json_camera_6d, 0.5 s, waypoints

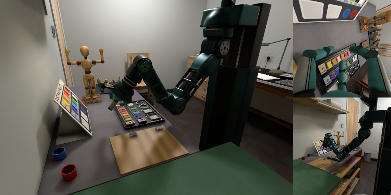R -149 24 745, -45 45 77, 39 -67 63, 47, tips 0 -33 153, 27 15 152, -27 16 152. Base. Camera 1215, -1 -93 -37
{"arm": {"position": [-0.149, 0.024, 0.745], "rotation": [-0.800, -0.586, -0.128, 0.393, -0.674, 0.626], "gripper": 0.047, "thumb": [0.000, -0.033, 0.153], "index": [0.027, 0.015, 0.152], "middle": [-0.027, 0.016, 0.152]}, "base": [0.000, 0.000, 0.000]}

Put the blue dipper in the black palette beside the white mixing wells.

{"arm": {"position": [-0.134, 0.007, 0.715], "rotation": [-0.606, -0.334, -0.722, 0.153, -0.939, 0.306], "gripper": 0.049, "thumb": [0.000, -0.034, 0.153], "index": [0.028, 0.016, 0.153], "middle": [-0.029, 0.016, 0.152]}, "base": [0.000, 0.000, 0.001]}
